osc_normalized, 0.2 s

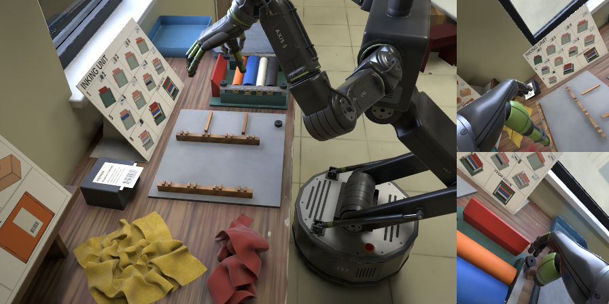R 562 -59 92, 1 0 -100, 97 26 1, 32, tips 15 24 124, 24 70 125, 6 70 125, -10 41 66, -21 39 59. L 401 447 329, 1 0 -100, -97 -25 -1, 96, tips 15 12 123, 21 -106 124, 4 -106 125, -13 -107 122, -28 -104 102. Base. Camera 54 1219 829, 29 -68 -67, -93 -36 -5

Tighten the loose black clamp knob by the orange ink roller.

[0.001, 0.001, 0.003, -0.001, 0.001, -0.007, 0.37, 0.000, 0.017, 0.000, 0.000, -0.009, 0.000, 0.000, -0.023, 0.001, 0.000, 0.000, 0.000, 0.000, 0.000, 0.000, 0.000, 0.000, 0.000, 0.000, 0.000, 0.000, -1.00, 0.000, 0.000, 0.000, 0.000, 0.000, 0.000, 0.000, 0.000, 0.000, 0.000, 0.000, 0.000, 0.000, 0.000, 0.000, 0.000, 0.000, 0.000]
